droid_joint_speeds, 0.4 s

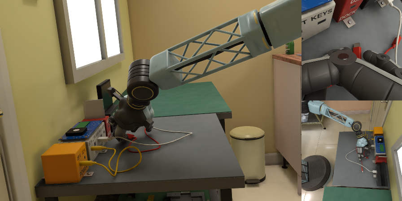R joints -35 106 -75 71 56 43 130, 866 -205 827, 10 -72 -69, -83 -45 34, 18, tips 0 -10 179, 30 -54 60, 0 31 175, -30 77 185. Torso joints 679. Camera 1006 782 1126, -22 -96 -20, -97 24 -10

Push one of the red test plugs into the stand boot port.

[0.00, 0.00, 0.00, 0.00, 0.00, 0.00, 0.00, 0.95, 0.000, 0.018, -0.011, 0.000, 0.000, 0.000, 0.000, 0.000, 0.000, 0.000, -0.010, 0.002, 0.000]
